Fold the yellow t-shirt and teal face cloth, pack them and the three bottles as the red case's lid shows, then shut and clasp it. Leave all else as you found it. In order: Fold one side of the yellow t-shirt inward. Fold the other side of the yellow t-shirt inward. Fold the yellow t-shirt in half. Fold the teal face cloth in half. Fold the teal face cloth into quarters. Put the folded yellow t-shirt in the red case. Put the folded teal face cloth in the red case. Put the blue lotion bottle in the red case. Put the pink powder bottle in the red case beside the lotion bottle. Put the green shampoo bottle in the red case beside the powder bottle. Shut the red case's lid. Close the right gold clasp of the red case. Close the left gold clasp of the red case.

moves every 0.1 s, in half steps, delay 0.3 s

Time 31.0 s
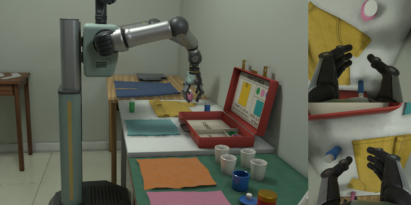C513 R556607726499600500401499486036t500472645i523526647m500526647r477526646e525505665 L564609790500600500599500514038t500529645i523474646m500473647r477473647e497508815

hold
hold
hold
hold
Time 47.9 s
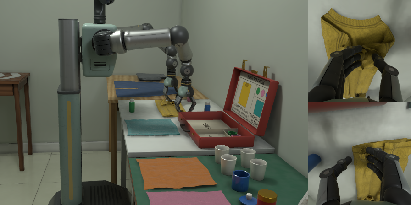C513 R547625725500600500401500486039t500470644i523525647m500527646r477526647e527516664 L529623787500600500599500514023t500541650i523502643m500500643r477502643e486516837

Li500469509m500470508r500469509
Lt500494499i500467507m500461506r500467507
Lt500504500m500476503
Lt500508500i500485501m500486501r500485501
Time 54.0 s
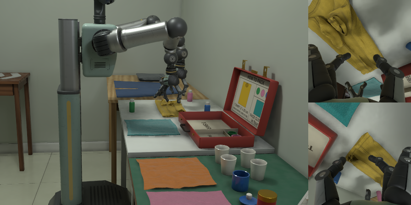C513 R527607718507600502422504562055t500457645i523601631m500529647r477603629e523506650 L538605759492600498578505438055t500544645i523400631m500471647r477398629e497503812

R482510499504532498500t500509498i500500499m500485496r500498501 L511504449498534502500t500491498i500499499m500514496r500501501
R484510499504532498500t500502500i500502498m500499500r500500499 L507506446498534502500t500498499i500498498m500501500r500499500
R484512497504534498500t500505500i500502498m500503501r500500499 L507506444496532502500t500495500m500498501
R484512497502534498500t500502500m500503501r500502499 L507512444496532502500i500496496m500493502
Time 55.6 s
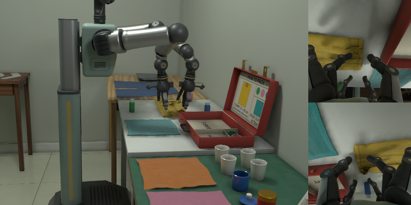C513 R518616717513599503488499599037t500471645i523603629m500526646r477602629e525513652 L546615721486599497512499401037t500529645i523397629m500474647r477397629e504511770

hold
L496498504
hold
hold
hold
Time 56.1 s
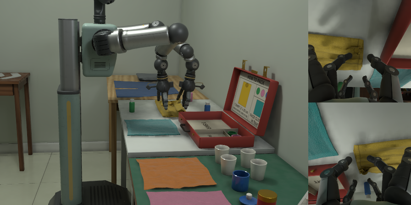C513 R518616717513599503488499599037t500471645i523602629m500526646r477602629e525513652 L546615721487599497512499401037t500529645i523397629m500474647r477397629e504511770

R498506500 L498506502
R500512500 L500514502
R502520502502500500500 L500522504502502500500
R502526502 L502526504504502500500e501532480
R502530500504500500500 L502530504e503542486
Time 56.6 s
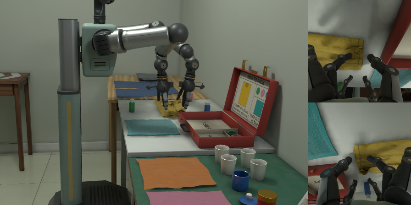C513 R518616717513599503488499599037t500471645i523602629m500526646r477602629e525513651 L546616721487599497512499401037t500529645i523397629m500474647r477397629e504512770

R502530502 L500530504502500500500e501540486
R502522502 L500522504502500500500e499532486
R500516502502500498500 L498516502502500500500
hold
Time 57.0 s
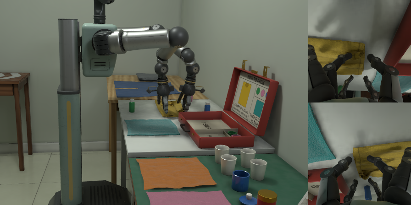C513 R519623717513599505488496599037t500471645i523602629m500526646r477602629e526519650 L547623722486599499511501401037t500529645i523397629m500474647r477397629e504519768

L498500502
hold
hold
hold
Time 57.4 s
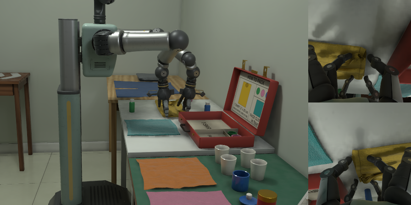C513 R519626717513599506488495599037t500471645i523602629m500526646r477602629e526521650 L547626722485599501511502401037t500529645i523397629m500474647r477397629e504522766

hold
R498500500 L496500502
R498502502 L496502502
R498504502 L496504502
R498504502 L498504502
R498504502 L498504502
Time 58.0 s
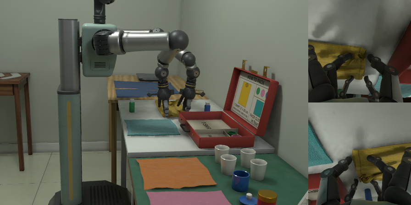C513 R519626717513599506488495599037t500471645i523602629m500526646r477602629e526521650 L547626722486599501511502401037t500529645i523397629m500474647r477397629e504522766

R498504502 L496504502
R498504502
L496504502
hold
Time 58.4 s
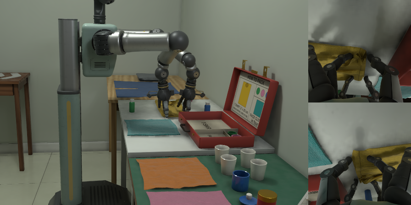C513 R519627717513599506488495599037t500472645i523602629m500526646r477602629e526521650 L547627722486599501511502401037t500529645i523397629m500474647r477397629e504523766

hold
Rt500501500m500499500 Lt500498500m500501500
Rt500504500m500496500 L496502504t500495500m500505500
R498504504
R498502506m500496500 L496502506t500495500
R498502508t500504500m500496500 L496502506t500495500m500504500
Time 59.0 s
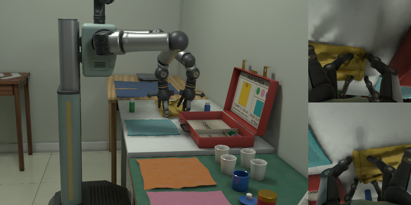C513 R519627717513599506488496599036t500472644i523602629m500525646r477602629e526522650 L547627722486599501511503401035t500527645i523397629m500474646r477397629e504523766

R498504508t500504500m500496500 L498502508t500495500m500504501
Rm500496500 L498504508t500495500
R498502506t500504500m500496500 Lt500495500m500504501
R500502506t500504500 L496504506t500495500m500504500
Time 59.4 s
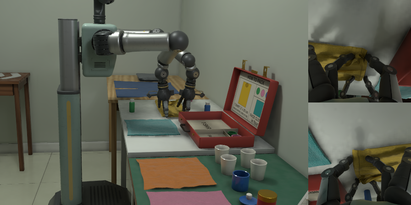C513 R519627718513599506488496599029t500474645i523602629m500521646r477602629e526522651 L547627723486599501511502401027t500523645i523397629m500479646r477397629e504523767

R500504506t500504501m500496501 L496504508t500495500m500504500
R498504506t500504501 L498502508t500495500m500504500
R498504506t500504500m500496500 L498502506t500495500m500504501
R498504506t500506500m500495500 L496504506t500495500m500504501
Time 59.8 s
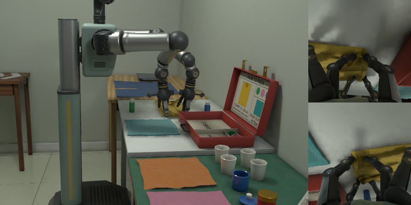C513 R519627719513599506488496599023t500477645i523602629m500518646r477602629e526522652 L546627724486599501511502401018t500518645i523397629m500483646r477397629e504523768

R498504508t500506500m500495500 L496504506t500495500m500504501
Rt500506500 L498504506t500495500m500504500
R498502504t500506500m500496500 Lt500495500m500505500
Rt500506499m500495500 Lt500494499
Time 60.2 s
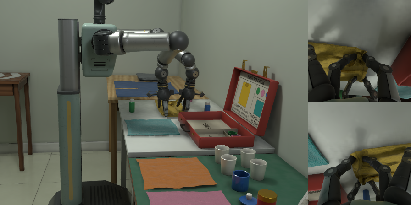C513 R519627719513599506488496599016t500480645i523602629m500514646r477602629e527522653 L546627725486599501511502401009t500514645i523397629m500487646r477397629e505522769

R498504502t500506499 Lt500494499m500499500
Rt500506500m500495500 L496502502t500494499m500499500
Rm500501500 Lt500494499
Rt500506500 L498504502
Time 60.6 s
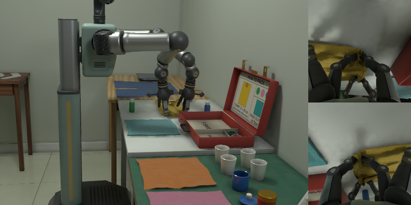C513 R519627720513599506488495599007t500485645i523602629m500510647r477602629e527522653 L546627725486599501511502401003t500510645i523397629m500489647r477397629e505522769

Rt500507499 Lt500498499m500501500
Rt500507499 Lt500492496i500503503m500512496r500502501
Rt500507499 Lt500485492i500506505m500522490r500505504
Rt500505498m500495498 Lt500481489m500528485r500506505
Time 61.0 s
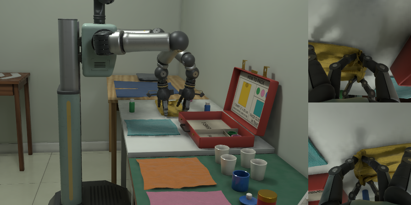C513 R519627720513599506488495599005t500488646i523602629m500511647r477602629e527522653 L546627725486599501511502401002t500507645i523397629m500487646r477397629e505522769

Rt500512494i500496503m500484493r500498502 Li500506505r500506505
Rt500518490i500494505m500474487r500495505 Li500506505r500506505
Rt500520489i500494505m500471485r500492506 Li500506505r500506505
Ri500494505r500493506 Li500507505r500507505
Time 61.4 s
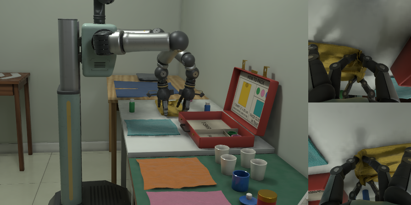C513 R519627720513599506488495599003t500491646i523602629m500512647r477602629e527522653 L546627725486599501511502401000t500506645i523403633m500488646r477402633e505522769

Ri500494505r500494505 Lr500507504
Ri500493505r500493505 Lr500504503
Ri500493504 Li500503502r500505503
Ri500494504 Li500503502r500505503
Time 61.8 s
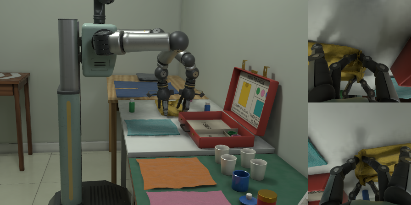C513 R519627720513599506488495599001t500492645i523595635m500511646r477595635e527522653 L546627725486599501511502401000t500506645i523409639m500488646r477409639e505522769

Ri500494504r500496502 Li500503502r500502501
R498500502i500493504r500496502 L498498504r500501501
R498490502498500500500i500496502r500495503 L496490504498498500500r500502501
R498476506496500500500r500495503 L496476506496498500500r500501500
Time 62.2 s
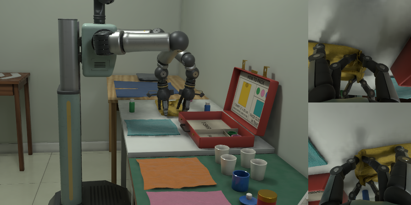C513 R519627720513599506488495599001t500492645i523588640m500511646r477588640e527522653 L546627725486599501511502401000t500506645i523413641m500488646r477415642e505522769

R495462514494500500500t500516492i500498501m500477489r500495502 L495462512494500498500r500498499
R495454520t500510495i500497502m500485494r500497501 L495452518r500500499
R494450528t500509496m500486495 L494448526r500502501
R494452534498500500500i500498501r500497501e498460534 L494450534r500501500
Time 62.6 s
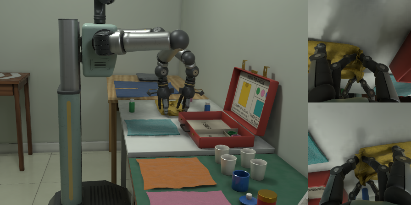C513 R519623721513599504488498599001t500492645i523583643m500511646r477582644e527519656 L546623726486599498512500401000t500506645i523414642m500488646r477416643e505519774

R496454540i500501499e493442550 L494454540r500503501
R495458546e493450548 L493458546
R493464550i500500499e495470542 L493462550r500504502
R491468552i500498501e495482544 L493468552r500504502
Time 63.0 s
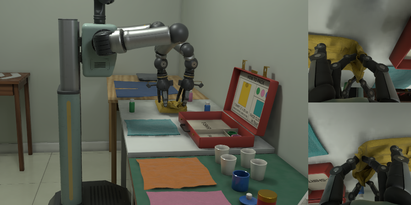C513 R518614727513599503488499599002t500491645i523580645m500511646r477579644e527513660 L545614731487599498512499401000t500506645i523414642m500488646r477417643e505513780

R493472554i500497501e495484546 L493472554
R493478556e489472553 L491478556
R492486558e486474557 L490486558r500501500
R490492560e488488557 L490492560
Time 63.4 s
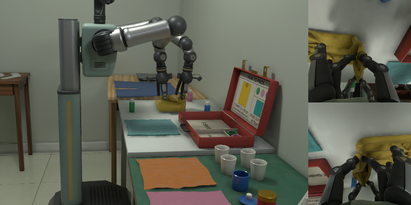C513 R517606737514599502488499599002t500491645i523580644m500511646r477578645e525504671 L544606742487599498512499401000t500506645i523414642m500488646r477421645e503506791

R492496560e491500554 L492494562
R492498558e491504550 L492496560
R490498558e489506551 L492498558
R490500558502498500500e487508551 L492500558
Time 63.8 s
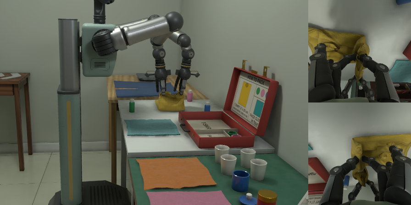C513 R515604752514599502488499599002t500491645i523578645m500511646r477578645e521500686 L542603757487599498512499401000t500506645i523414642m500488646r477423645e499502804

R492504558 L492504558
R493508556 L493508556
R493514556 L493514556
R493520554 L493520556
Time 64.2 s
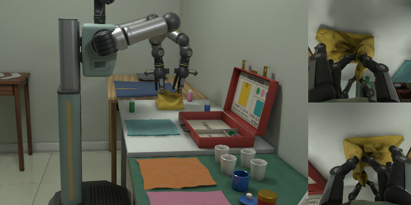C513 R514604765513599503487499599002t500491645i523578645m500511646r477578645e518501698 L541604770486599497512499401000t500506645i523414642m500488646r477423645e496501814

R493524552 L493524554
R493526550 L493526550
R495524544 L493526544
R494522534 L494524536
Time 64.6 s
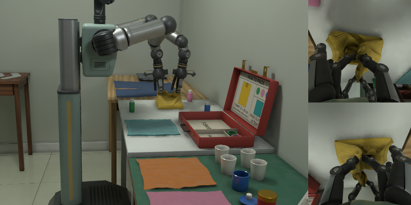C513 R512608776513599503487499599002t500491645i523578645m500511646r477578645e515504706 L540607781486599497512499401000t500506645i523414642m500488646r477423645e494502820

R497518524 L495518524
R497512514 L497510514
R498506504 L498504506e500514508
Le502512504
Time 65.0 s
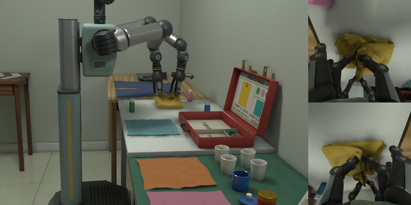C513 R511613785513599503487499599002t500491645i523578645m500511647r477578645e511510716 L538613790486599497512499401000t500506645i523414642m500488646r477423645e492505825

R498498498
L498498498500498500500
hold
hold
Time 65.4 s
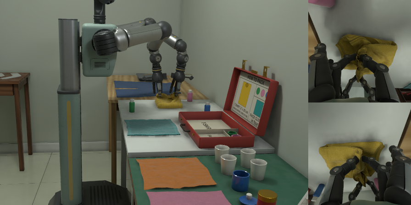C513 R511615786513599503487499599002t500491645i523578645m500511647r477578645e510512718 L538614792486599497512499401000t500506645i523414642m500488646r477423645e491507827

hold
hold
L500498496
R498498496 L500498494
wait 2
